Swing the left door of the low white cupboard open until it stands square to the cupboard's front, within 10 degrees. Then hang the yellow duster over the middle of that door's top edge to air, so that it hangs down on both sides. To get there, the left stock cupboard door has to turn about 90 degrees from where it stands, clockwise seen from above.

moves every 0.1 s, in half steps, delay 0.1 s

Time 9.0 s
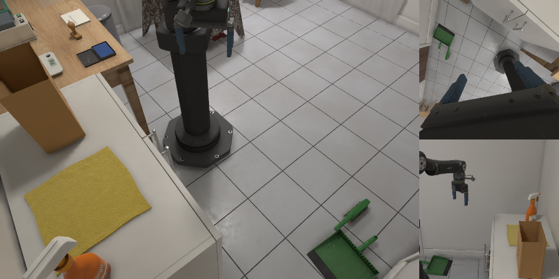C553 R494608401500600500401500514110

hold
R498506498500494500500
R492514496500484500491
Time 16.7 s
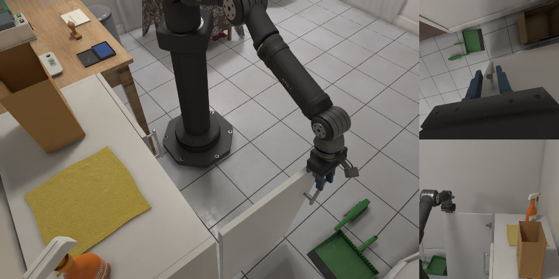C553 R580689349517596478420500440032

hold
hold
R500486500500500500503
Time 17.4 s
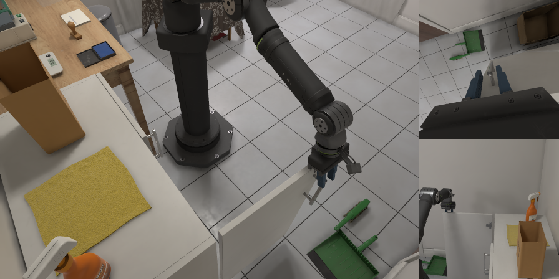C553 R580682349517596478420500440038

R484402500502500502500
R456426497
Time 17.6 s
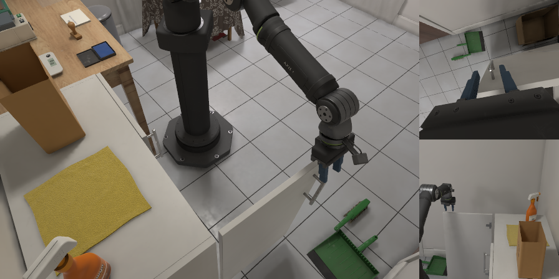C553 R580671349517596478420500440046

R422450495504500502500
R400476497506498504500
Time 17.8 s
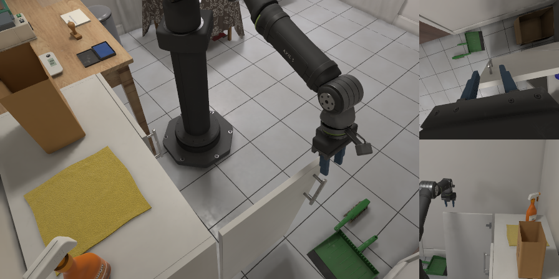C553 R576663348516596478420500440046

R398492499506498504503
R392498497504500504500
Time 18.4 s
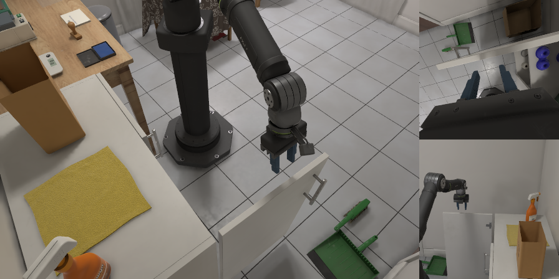C553 R542659348513598484421500439046

R394498497504500506503
R394500497506498506503
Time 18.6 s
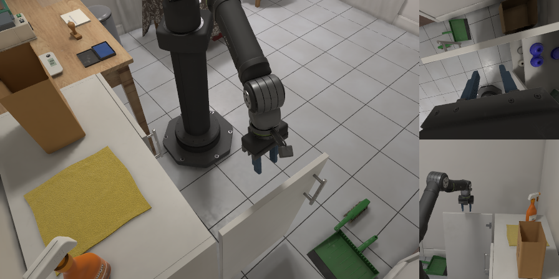C553 R530659347512598485421500438046

R394498497506498504503
R392498497504500504500
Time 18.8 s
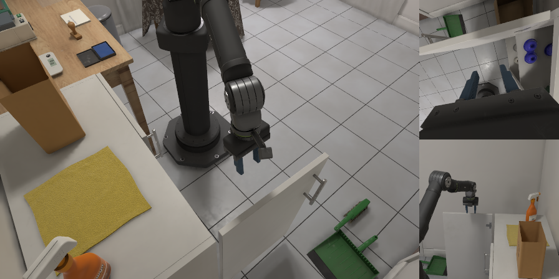C553 R519659347510599487422500438049

R396500497504500504500
R396500497506498504500
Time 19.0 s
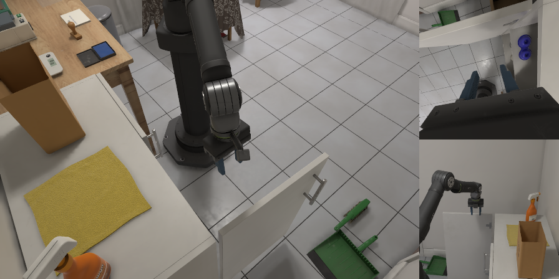C553 R507659347509599489422500438049

R396500497506498504500
R394498497504500504500
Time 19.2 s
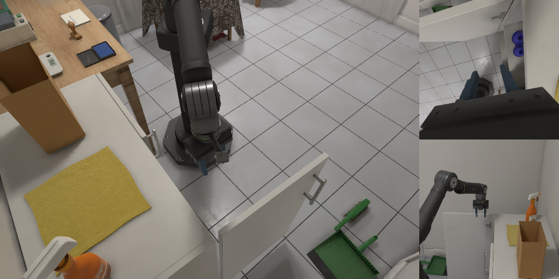C553 R495659346508599491422500437049

R394498497504500504500
R392498497504500504500
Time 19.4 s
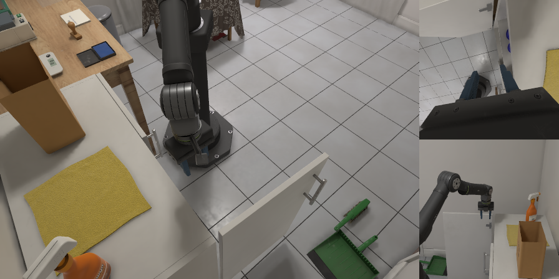C553 R484659346506600493422500437049

R392500497506498504500
R394500497506498506500
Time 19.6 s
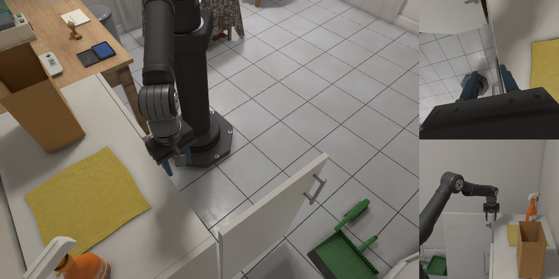C553 R472658346505600494422500437049

R396500495
R394498497504500504500
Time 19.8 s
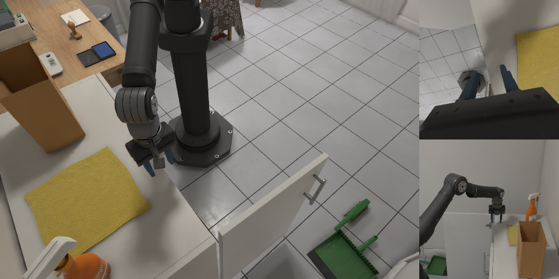C553 R460658345503600497423500436049

R396502497504500504500
R408520497504500504500
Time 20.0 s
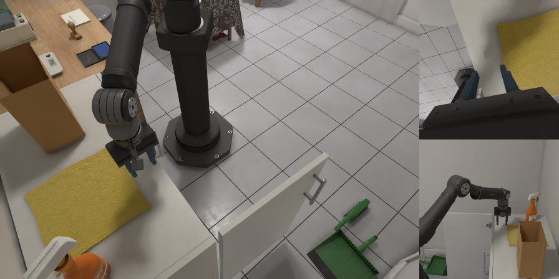C553 R448658345502600498423500436049

R422536497
R450540497502498502500
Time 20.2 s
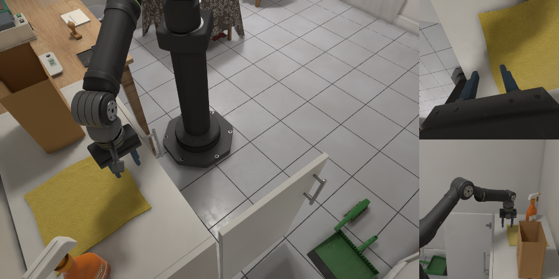C553 R438660345501600499423500436049

R476530500
R492518498
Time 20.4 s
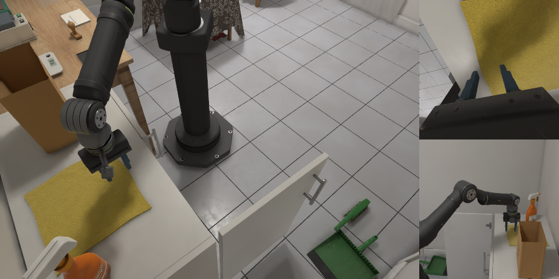C553 R432664345501600500423501436049

R498506500
hold
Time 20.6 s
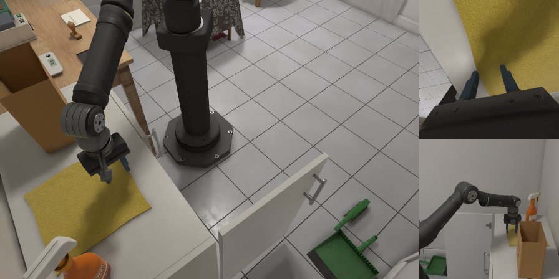C553 R430667345500600500424500435049

hold
R500502500
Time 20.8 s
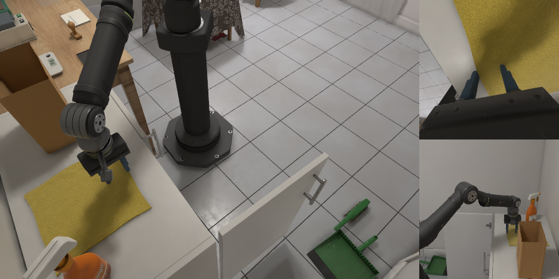C553 R430667345500600500424500435049

R500510500
R500518500
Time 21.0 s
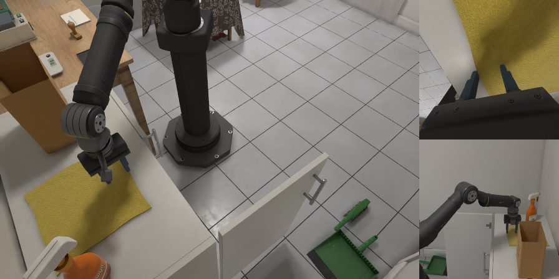C553 R430667345500600500424500435049

R500522500
R500522500
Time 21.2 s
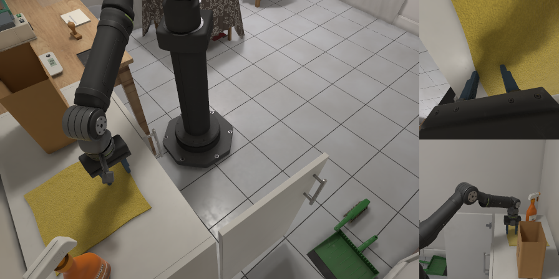C553 R430669345500600500424500435049

R500514500
R500508500500500500490
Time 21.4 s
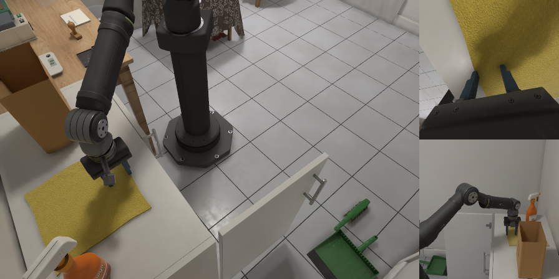C553 R430671345500600500424500435049

R500508500500500500490
R500506500500500500490
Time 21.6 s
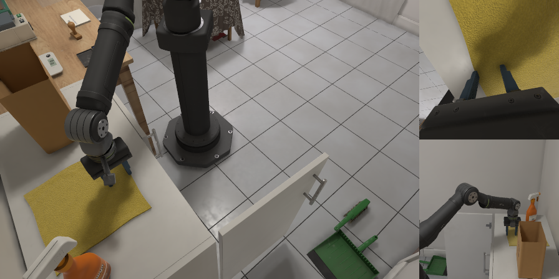C553 R430671345500600500424500435049

R500504500
R502504500500500500490
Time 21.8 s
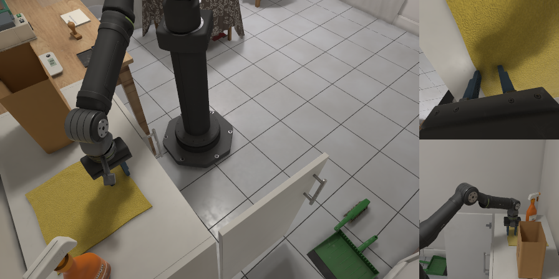C553 R430671344500600500424500435039

R502504500500500500490
R500504502502500500490
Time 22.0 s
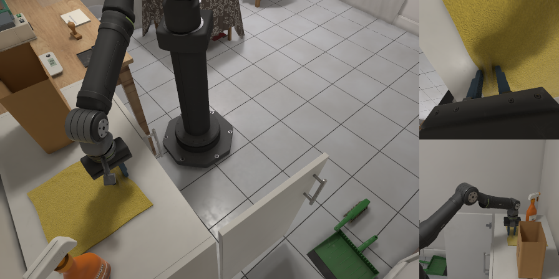C553 R430671344500600499424499436029

R500504502502500498490
R500504500500500498490
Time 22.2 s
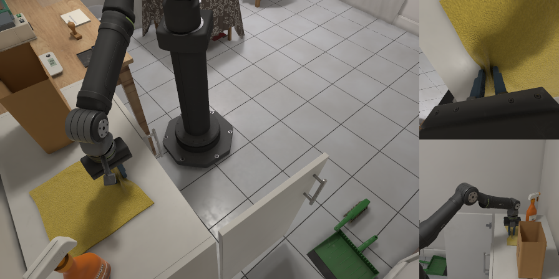C553 R430671344500600500424500436019

R500504500500500500490
R500504502500500500495
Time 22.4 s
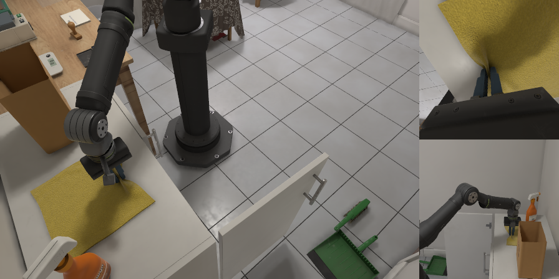C553 R430671344500600500424500436009

R502504502500500500495
R500504500
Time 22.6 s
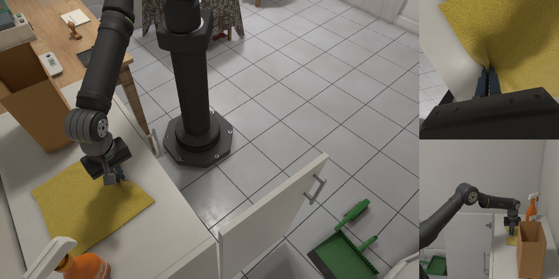C553 R430671345500600500424500436005

hold
hold
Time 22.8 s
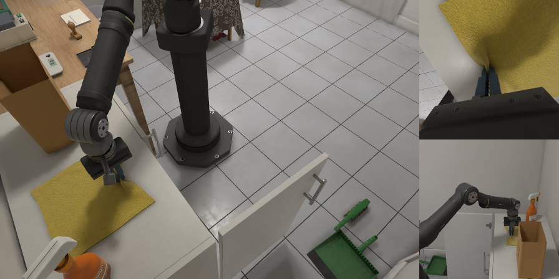C553 R430671344500600500424500436005

R500492500
R500476500
R500448500
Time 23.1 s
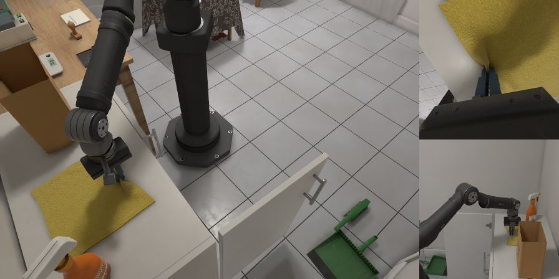C553 R430670344500600500424500436005

R500422500
R500404500
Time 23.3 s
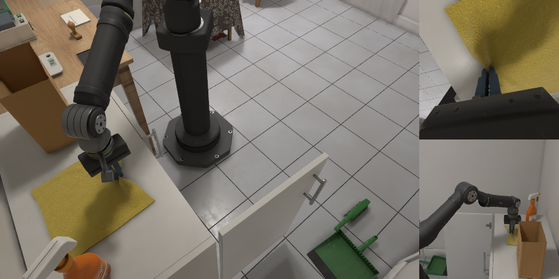C553 R430665344500600500424500436005

R500396500
R500394502
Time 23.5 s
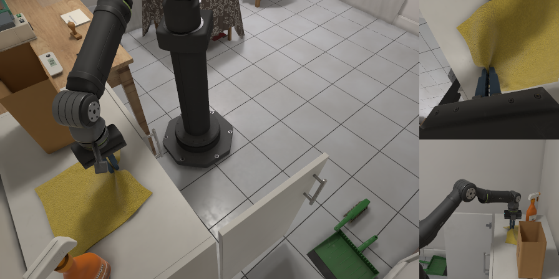C553 R430655344500600499424500436005

R500398500
R500414500
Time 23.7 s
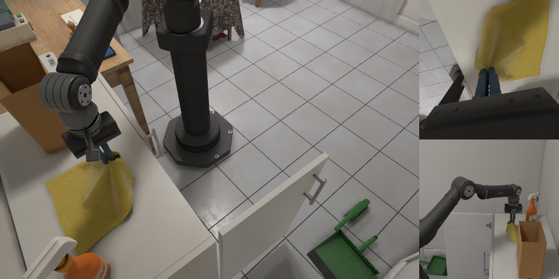C553 R430644345500600500424500436005

R500430500
R500440500
